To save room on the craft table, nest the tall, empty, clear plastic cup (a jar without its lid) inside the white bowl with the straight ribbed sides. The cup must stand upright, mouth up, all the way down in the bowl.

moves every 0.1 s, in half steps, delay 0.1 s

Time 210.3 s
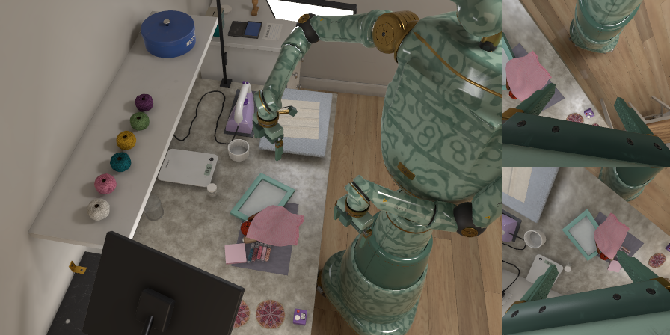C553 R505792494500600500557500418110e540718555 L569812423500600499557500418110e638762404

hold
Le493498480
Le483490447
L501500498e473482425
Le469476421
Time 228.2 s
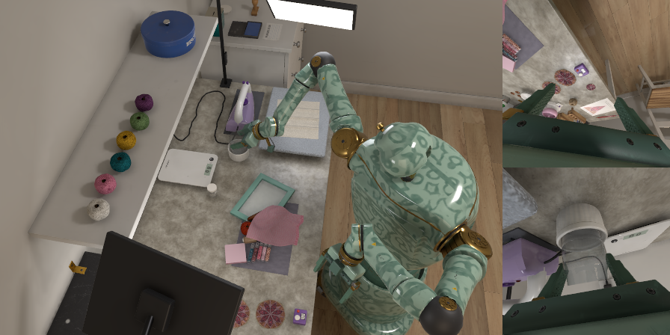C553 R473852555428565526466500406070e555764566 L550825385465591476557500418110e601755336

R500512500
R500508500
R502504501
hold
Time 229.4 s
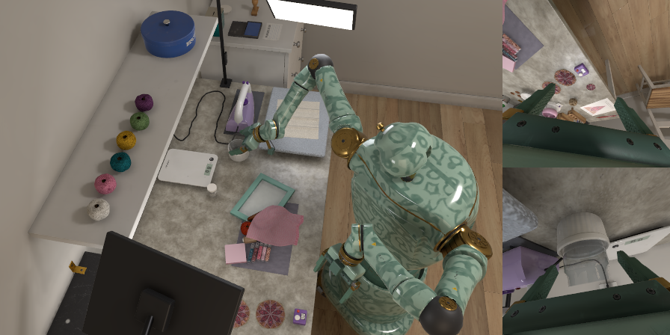C553 R473856555428565526466499406110e554766566 L550825385465591476557500418110e601755336

R516440494
R520426493
R520422493
R520422493
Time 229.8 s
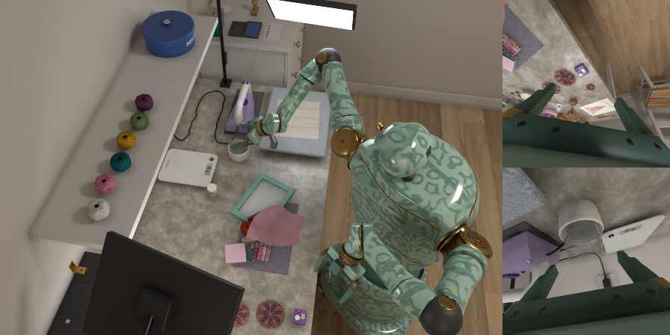C553 R476844554428565526466500406110e561757564 L550825385465591476557500418110e601755336

R518432494
R513450495
R505474498
R500490500
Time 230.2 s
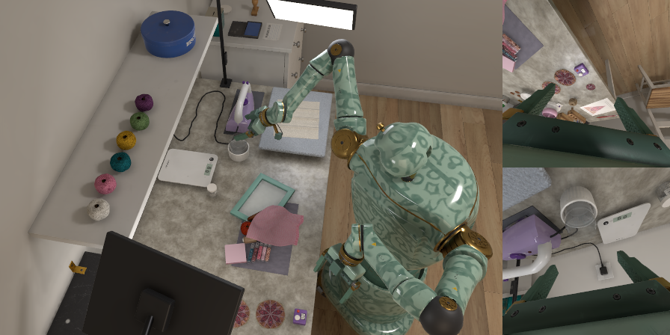C553 R480829552428565526466500406110e569745559 L551825385465591476557500418110e601755336

hold
hold
hold
hold
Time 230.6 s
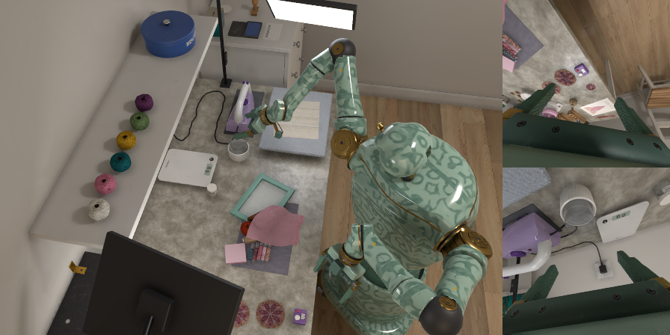C553 R480828552428565526466499406110e569744558 L550825385465591476557500418110e601755336

hold
hold
hold
hold
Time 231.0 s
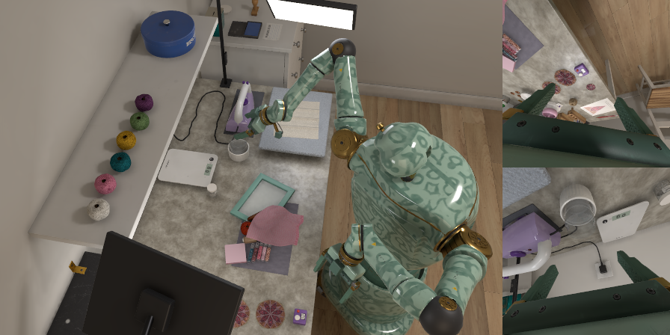C553 R480828552428565526466499406110e569744558 L550825385465591476557500418110e601755336

hold
hold
hold
hold
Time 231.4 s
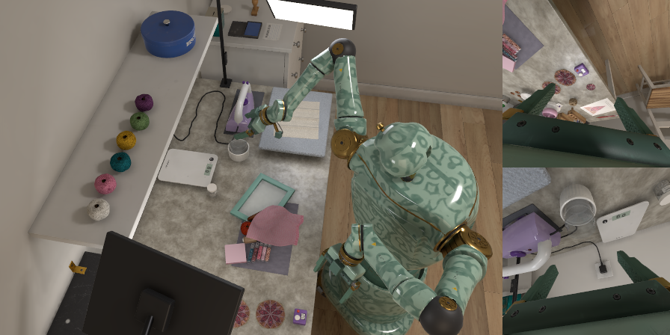C553 R480828552428565526466499406110e569744558 L550825385465591476557500418110e601755336

done
